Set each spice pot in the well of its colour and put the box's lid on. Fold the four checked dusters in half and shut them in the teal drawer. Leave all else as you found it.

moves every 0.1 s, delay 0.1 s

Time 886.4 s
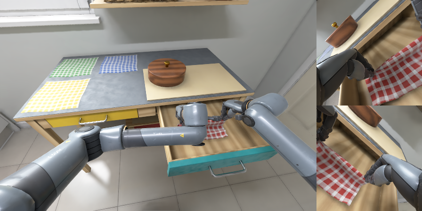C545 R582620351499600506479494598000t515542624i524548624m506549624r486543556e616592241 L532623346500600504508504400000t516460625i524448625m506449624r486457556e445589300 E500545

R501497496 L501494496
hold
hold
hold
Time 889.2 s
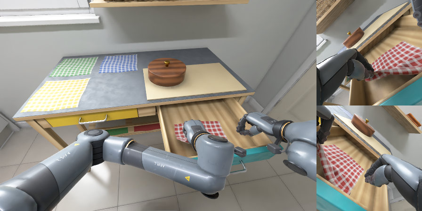C545 R585608324495598520479479596000t516542624i524552625m506550624r487541561e623555207 L534614319498598520508520402000t516460625i524448625m506449624r486457556e450592299 E500545

Rt501506498i500496498m500498499r500500497
Rt500500499i500499499m500501500r500501498
Rr500500502
Rt500499500i500501500m500503501r500500503 Lt505467484i499517492m500512492r500500501
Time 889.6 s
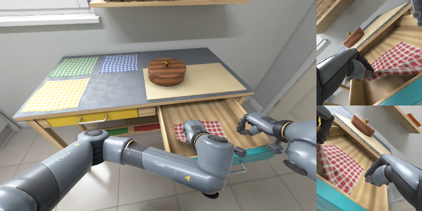C545 R585608324495598520479479596000t516542623i524552625m506550624r487541559e623555207 L534614319498598520508520402000t516460625i524448625m506449624r486457556e450592299 E500545

Rt500490501i501509501m500511502r500499504 Lt502486493i500502498m500499497r500502504
Rt500480501i502519501m500520502r500499505 Lt501511499i502484500m500484500r500503507
Rt500477500i502520501m500521500r500499505 Lt501522499i502479500m500480500r500503508
Ri501516499m500515499 Lt501527500i502481499m500478501r500501506
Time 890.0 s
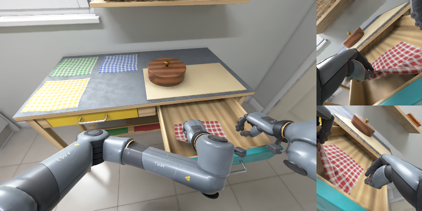C545 R585608324495598520479479596011t516533624i525561626m506561626r487541563e623555207 L534614319498598520508520402000t516459623i524444625m506445623r487459560e450592299 E500545

Rt501492500i501507499 Lt500516500i501488499m500487501r500500504
Rt501498500
Li500498500
Lt500499500
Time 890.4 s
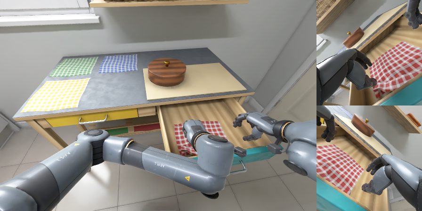C545 R585608324495598520479479596042t517517624i526576625m506575625r487540567e623555207 L534614319498598520508520402043t517483623i526424624m506424624r487460567e450592299 E500545

hold
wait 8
R498501506498500499500 L498499506498500500500
R496501513496500499500 L496497512496500500500e494495502
R494502519494500499500 L494497519494500499500e490489506
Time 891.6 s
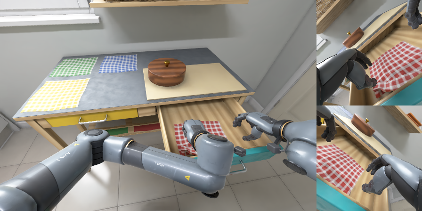C545 R584608325496598519479480596041t517518624i526576625m506576625r487540567e624555209 L534614320498598519508519402042t517482623i526424624m506424625r487460567e449592299 E500545

R493503522493500498500 L493498522493500499500e488485509
R492504523493500498500 L492500524493500499500e489489507
R492506524493500499500 L492502525493500499500e490494504
R493508524494500499500 L492506524493500499500
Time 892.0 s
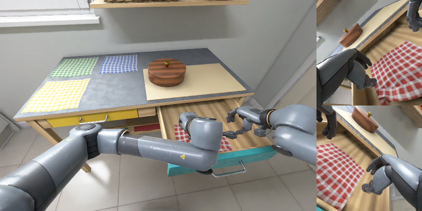C545 R582611334498600509479490597041t517518624i526576625m506576625r487540567e627545226 L532614328499600509508509401042t517482623i526424624m506424625r487460567e445588302 E500545

R495509523495500498500 L492509523494500499500
R495511521495500498500 L492512522495500500500
R493515517496500499500 L493515519496500500500
R494518512498500500500 L496518513
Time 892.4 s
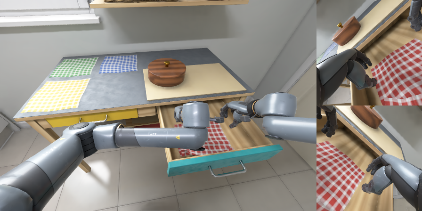C545 R579615344500600500479500598041t517518624i526576625m506576625r487540567e617519250 L528618338499600500508500400042t517482623i526424624m506424625r487460567e442587302 E500545

R497519507499500500500 L499519507499500500500
R498515503 L499515503
R498510501 L499510502
R500505501 L499505501
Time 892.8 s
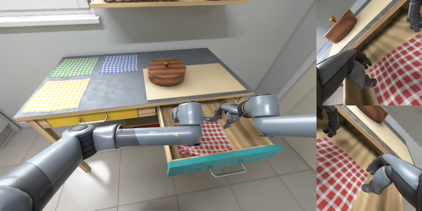C545 R577623347501600497479503598041t517518624i526576625m506576625r487540567e613519260 L527625342499600497508497400042t517482623i526424624m506424625r487460567e440589301 E500545

R500502500 L500502500
hold
hold
R500502500 L500502500
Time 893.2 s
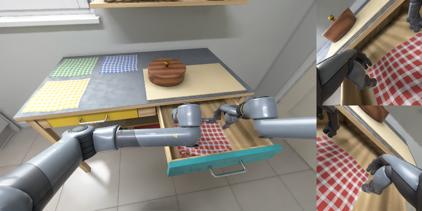C545 R577624348500600498479502598041t517518624i526576625m506576625r487540567e613521261 L527627342500600497508497400042t517482623i526424624m506424625r487460567e440589301 E500545

R501505500 L500505500
R501508500 L500509500
R500510500e499504506 L500511500e499500499
R499511500e497503508 L500511500
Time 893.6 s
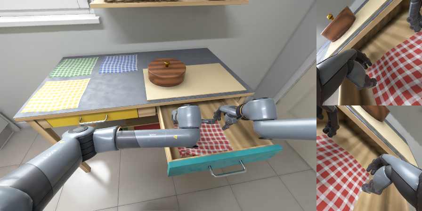C545 R577626348500600498479502598041t517518624i526576625m506576625r487540567e614522262 L527629343500600497508497400042t517482623i526424624m506424625r487460567e440590300 E500545

R499511500e497503508 L500510500
R499509499e497502506 L500509500
R500506500e497500505 L500505500
L500504500
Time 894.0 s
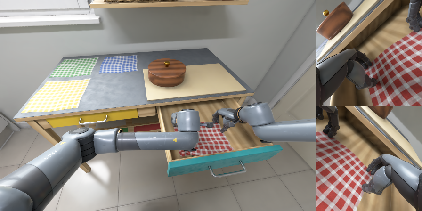C545 R577631348500600498479502598041t517518624i526576625m506576625r487540567e612523265 L527633343500600497508497400042t517482623i526424624m506424624r487460567e440591300 E500545

R500501500
hold
L500503499i500499501
hold
Li500499501
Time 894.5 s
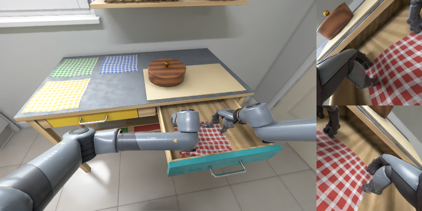C545 R577632348500600498479502598041t517518624i526576625m506576625r487540567e612523266 L527634343500600498508498400041t517482623i526425625m506424624r487460567e440591300 E500545

hold
R500502500 Li500498500
R500503500
R501504501
R501504500
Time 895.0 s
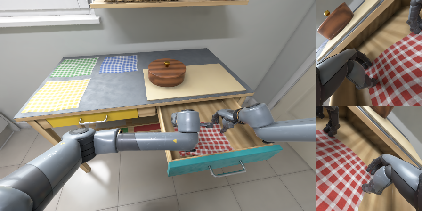C545 R577632348500600498479502598041t517518624i526575625m506575625r487540567e612523266 L527634343500600498508498400041t517482623i526425625m506424624r487460567e440591300 E500545

Rm500501500
Ri500501500
Lm500500501
Ri500501500
Rm500501500
Ri500501500
Rm500502501
hold
Rt500506500i500496501m500496501 Lt500495500i500504500m500505500
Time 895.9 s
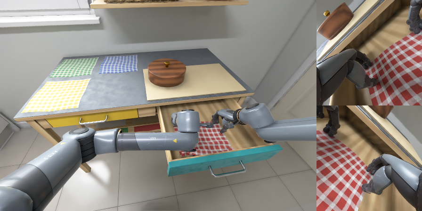C545 R577632348500600499479501598041t517518624i526575624m506576624r487540567e612523267 L527633343500600498508498400042t517482623i526424625m506424625r487460567e440591300 E500545

R501504500i500496500 Li500505500
Ri500495500m500495500 Lm500505500
Rt500505500i499494500m500494500 Lt500497500i500505500m500505500
Rt500505500m500495500 Lt499497500i500505500m500505500
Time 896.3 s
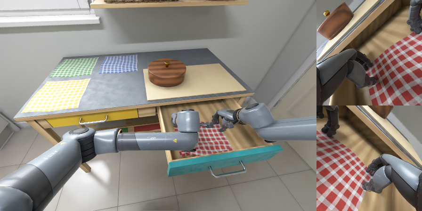C545 R577632348500600499479501598032t517523624i526572625m506571625r487540567e611523267 L527634343500600498508498400033t517478623i526428625m506429625r487460567e440591300 E500545

Rt500505500i500495500m500495500 Lt499497500i500505500m500505500
Rt500504500i499494500m500495500 Lt500496500i500505500m500505500
R501505499t500505500i499494500m500495500 Lt500496500i500505500m500505500
Rt500505500i499494500m500495500 Lt500496500i500505500m500505500
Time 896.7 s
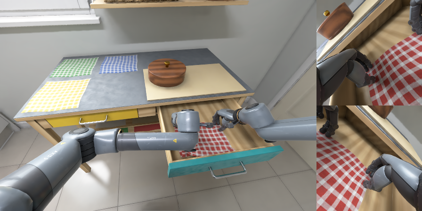C545 R577632348500600499479501598020t517529624i525566625m506565625r487540567e611523267 L527634343500600498508498400023t517474623i525433625m506435625r487460567e440591300 E500545

Rt500505500i499494500m500495500 Lt500496500i500505500m500505500
Rt500505500i499493500m500495500 Lt500496500i500505500m500505500
R501504498t500506500i499493500m500495500 Lt500496500i500505500m500505500
Rt500506500i499493500m500495500 Lt500496500i499505500m500505500
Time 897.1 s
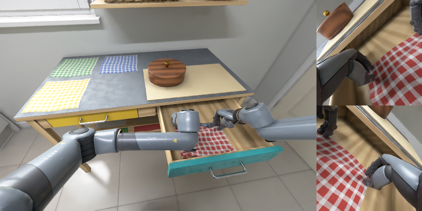C545 R577632348500600499479501598008t517534624i525560625m506559625r487540567e611523267 L527634343500600498508498400013t517469623i525439625m506442625r487460567e440591300 E500545

R501505498t500506500i499492499m500495500 Lt500496500i499505500m500505500
Rt500506500i499492499m500495500 L500504499499500500500t500496500i499506500m500505500
Rt500507500i499493499m500494500 Lt500496500i499506500m500505500
Rt500506499i500497499m500494499 Lt500495500i499506500m500505500
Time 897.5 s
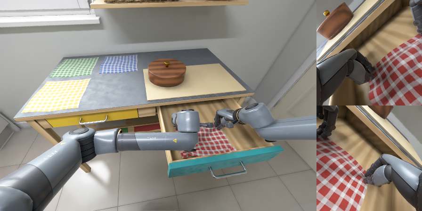C545 R577632348500600499479501598000t517539625i524554626m506554625r487540567e611523267 L528634343500600498508498400002t517465624i524445625m506448625r487460567e440591300 E500545

Rt501511497i499492498m500495498 Lt500495500i499506499m500505500
R502505499t502524491i499485495m500490494r500500498 Lt500494500i500505499
R502504499t504535484i498479492m500484491r500500497 Lt500493500i500504499m500501500
Rt505538481i498478490m500483490 Lt500492499
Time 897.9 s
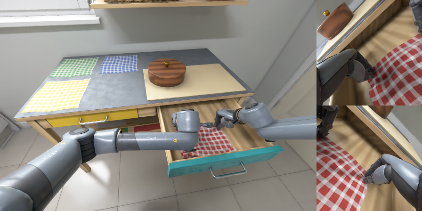C545 R577632348500600498479502598000t517539625i524554626m506552625r487540566e611523267 L528633343500600498508498400000t516463625i524450625m506451626r487460567e440591300 E500545

R501504499r500500497 Lm500503499
Rr500500497 Lt502483494i499508497m500508496r500500498
Rr500500497 Lt504472488i499514494m500513493r500500497
Rr500500497 Lt505465482i498519491m500516490
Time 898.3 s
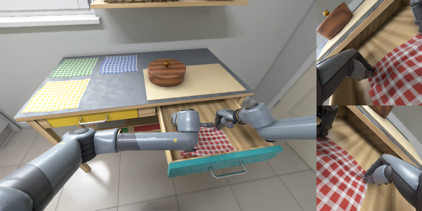C545 R577632348500600498479502598000t517540625i524553626m506550625r487540562e611523267 L528634343500600498508498400000t516459624i524450625m506454624r487460566e440591300 E500545

R501505500r500500497 Lm500514491r500500497
Lr500500497
R501504499r500501498 Lr500500497
Lr500500497
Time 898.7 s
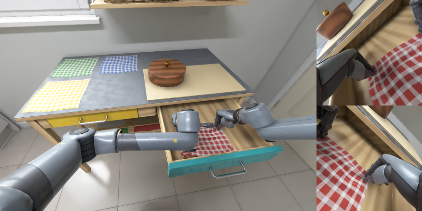C545 R577632348500600498479502598000t517540625i524553626m506550625r487540559e611523267 L528634343500600498508498400000t516457624i524450625m506455624r487460562e440591300 E500545

Rr500501499 L499504501r500500497
Rr500501499
Rr500501499 Lr500499498
Rr500501499
Rr500501499 Lr500499499
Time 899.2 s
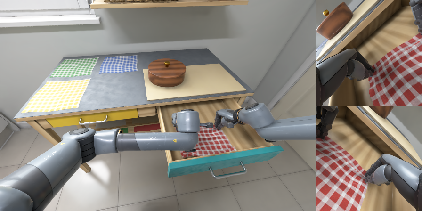C545 R577632348500600498479502598000t517540625i524553626m506550625r487542557e611523267 L528634343500600498508498400000t516457624i524450625m506455624r487459558e440591300 E500545

L499505501r500499499
Lr500499499
L499504501r500499499
Lr500499499
hold
R501505500
hold
R501504500
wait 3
L499505501
hold
hold
R501501500 L499501501
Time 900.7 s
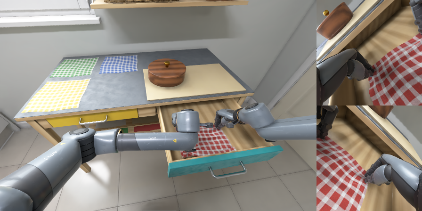C545 R577632348500600498479502598000t517540625i524553626m506550625r486543556e611523267 L528634343500600498508498400000t516457624i524450625m506455624r486457556e440591300 E500545

R501496501 L499497501
R501490502 L500491502
R500485501 L500485501501500500500
R500484501501500500500 L500483500
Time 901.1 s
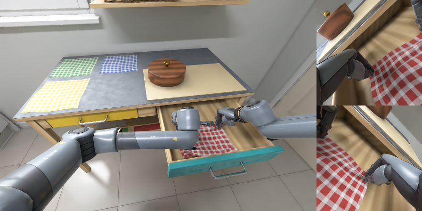C545 R577629348500600498479502598000t517540625i524554626m506550625r486543556e610520266 L527631343500600497508497400000t516457624i524450625m506455624r486457556e440590300 E500545

R500484502 L500484501
R500485502 L500484502501500501500t501501500i500499500m500494501r500500501
R500485502 L500485501r500502505
R500488502 L500488500r500502507
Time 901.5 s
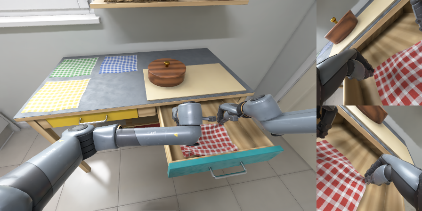C545 R577622349500600499479501598000t517540625i524554626m506550625r486543556e608515264 L527624344499600499508499400000t517458624i524449625m506453624r486457557e440588301 E500545

R500492501501500500500 L500492500t501492497i500505498m500501499
L500496501t501488496i499506497m500503498r500499498
Lt501491497i500505498m500502499r500500497
R500500500 Lt501497499i500502499m500499500r500500497
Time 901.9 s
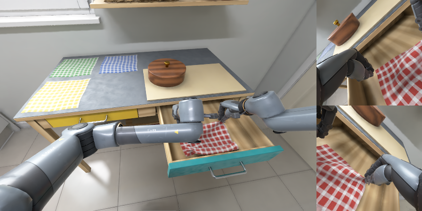C545 R577619349500600500479500598000t517540625i524554626m506550625r486543556e607512263 L527621344499600499508499400000t516457623i524448625m506451624r487459561e441587302 E500545

Lt500499499i500502499r500500499
Li500502499r500500501
Lt500497499r500500502
hold
hold
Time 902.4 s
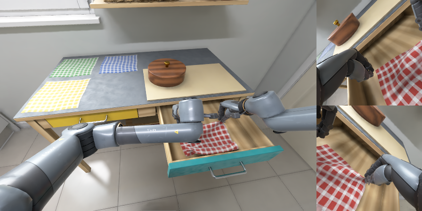C545 R577619349500600500479500598000t517540625i524554626m506550625r486543556e607512263 L527621344499600499508499400000t516458623i524447625m506450624r487459560e441587302 E500545

L501503499
L503505498t500505500i500494501m500493501r500500502
L504507497501500500500t500520501i501485502m500483502r500501504
L504508497t500527501i502476501m500471502r500501505
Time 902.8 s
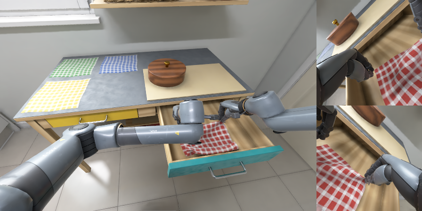C545 R577619349500600500479500598000t517540625i524554626m506550625r486543556e607512263 L528623343499600499508499400000t516460623i524444625m506446624r487459562e441588301 E500545

L505509497t500525500i502477499m500479500
L505510497m500485499r500500502e503500500
L505510497
L504509498501500500500
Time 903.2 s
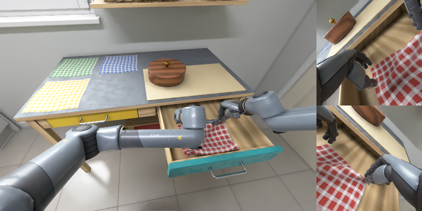C545 R577619349500600500479500598000t517540625i524554626m506550625r486543556e607512263 L530627342499600500508500400050t516487624i527420625m506420625r487460566e443589301 E500545

L503510498
L502511498
L501511499i500501500m500501500
L501510499
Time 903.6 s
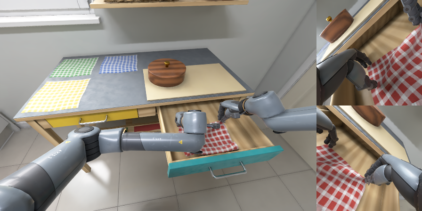C545 R577619349500600500479500598000t517540625i524554626m506550625r486543556e607512263 L531631341499600500508501400053t516488623i527418625m506418625r487460567e444590300 E500545

L500508500
L500505500
hold
Lt501499500i500499500m500499500
hold
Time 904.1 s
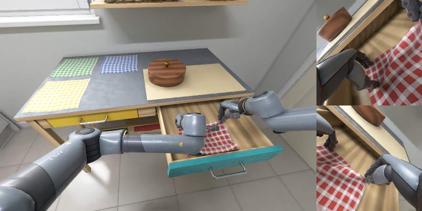C545 R577619349500600500479500598000t517540625i524554626m506550625r486543556e607512264 L532634341499600501508501400052t516488623i527419625m506419624r487460567e444591300 E500545

hold
hold
L499503500
L499504500
Lt501499500
hold
hold
L500505500
hold
hold
Lt502499501
hold
hold
hold
Lt502499500
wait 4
Lt503499500
hold
Lm500499501
hold
hold
hold
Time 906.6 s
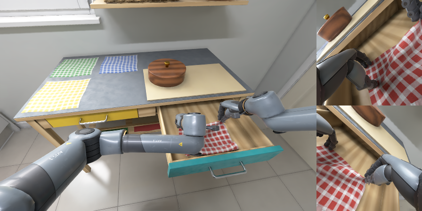C545 R577619349500600500479500598000t517540625i524554626m506550625r486543556e607512264 L532634341499600501508501400052t517488624i527419625m506419625r487460567e444591300 E500545

hold
hold
hold
hold
Lm500499500
hold
Lt502498500
hold
Lt501499500
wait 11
Lm500500501
hold
hold
hold
hold
hold
hold
Lm500499500
hold
L499504500499500500500t500494500i499506500m500506500
L499504500498500500500t500489500i499511500m500511500
L500505500t500493500i500503500m500503500
L500505499498500500500t501481497i499509499m500508498r500500497
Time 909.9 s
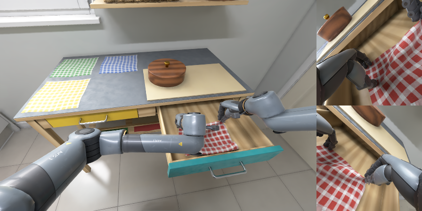C545 R577619349500600500479500598000t517540625i524554626m506550625r486543556e607512264 L532634341499600500508500400044t517483624i526423625m506424625r487460567e444591300 E500545

Lt502471492i499516497m500513496
Lt503471490i499518496m500515495r500500497
Lt502479492i499515496m500513496r500500497
L499503500t500495499i499507499m500506499r500500497
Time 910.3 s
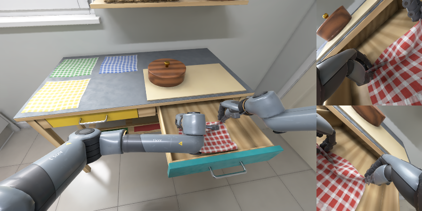C545 R577619349500600500479500598000t517540625i524554626m506550625r486543556e607512263 L532634341500600499508499400002t519456617i525437622m506437621r487460564e444591299 E500545

Lt500504503i500502501m500500502r500500497
Lt499506504m500499502r500500497
Lt499507504i500501501
Lt499506502m500500501r500499497
